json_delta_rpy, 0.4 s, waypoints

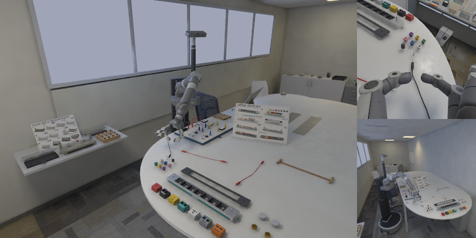R 883 -252 99, 61 -42 -67, -45 -88 14, 20, tips 0 -23 158, 30 124 157, 0 20 161, -30 125 157. Base. Camera 2302 -458 798, -92 17 -35, 19 98 -2

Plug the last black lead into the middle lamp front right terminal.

{"arm": {"position": {"x": 17.2, "y": -1.3, "z": -37.9}, "rotation": {"roll": -0.2, "pitch": -1.9, "yaw": -2.2}, "thumb": {"thumb_x": 0.0, "thumb_y": 0.1, "thumb_z": 0.1}, "index": {"index_x": 0.0, "index_y": -0.5, "index_z": 0.1}, "middle": {"middle_x": 0.0, "middle_y": 0.1, "middle_z": -0.1}, "ring": {"ring_x": 0.0, "ring_y": 0.3, "ring_z": -0.2}}}
